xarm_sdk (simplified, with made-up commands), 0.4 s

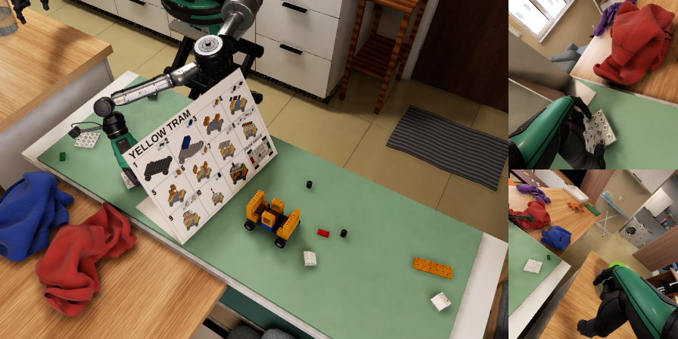R 499 -247 335, 0 0 -100, 100 2 0, 47, tips 15 4 124, 15 89 125, 6 43 74, -10 40 66, -21 39 59. L 661 210 34, -8 4 -100, -47 -88 1, 35, tips 15 -12 113, 15 -81 113, 6 -44 67, -10 -41 61, -21 -40 55. Base. Camera 1107 916 1017, -53 -33 -78, -54 84 0
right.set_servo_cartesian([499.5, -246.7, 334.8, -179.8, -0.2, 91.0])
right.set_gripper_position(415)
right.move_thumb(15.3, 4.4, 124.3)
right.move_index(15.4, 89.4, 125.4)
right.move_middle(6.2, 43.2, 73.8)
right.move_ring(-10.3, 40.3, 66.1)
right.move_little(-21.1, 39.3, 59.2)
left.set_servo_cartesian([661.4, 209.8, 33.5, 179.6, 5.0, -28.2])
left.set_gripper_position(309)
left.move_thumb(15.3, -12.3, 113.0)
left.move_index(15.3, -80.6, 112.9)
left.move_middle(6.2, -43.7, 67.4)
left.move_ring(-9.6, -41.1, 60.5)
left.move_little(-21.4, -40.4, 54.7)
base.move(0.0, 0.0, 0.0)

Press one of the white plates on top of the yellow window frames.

right.set_servo_cartesian([499.5, -246.7, 334.7, -179.8, -0.2, 91.0])
right.move_thumb(15.5, 4.7, 124.4)
right.move_index(14.7, 89.7, 125.3)
right.move_middle(6.2, 43.3, 73.4)
right.move_ring(-10.3, 40.3, 66.0)
right.move_little(-20.7, 39.3, 59.4)
left.set_servo_cartesian([661.8, 209.9, 37.0, 179.6, 5.1, -28.2])
left.set_gripper_position(182)
left.move_thumb(16.0, -23.5, 111.2)
left.move_index(16.2, -70.4, 110.8)
left.move_middle(6.2, -44.7, 64.0)
left.move_ring(-10.2, -42.9, 57.0)
left.move_little(-21.4, -41.2, 52.0)
base.move(0.0, 0.1, 0.0)
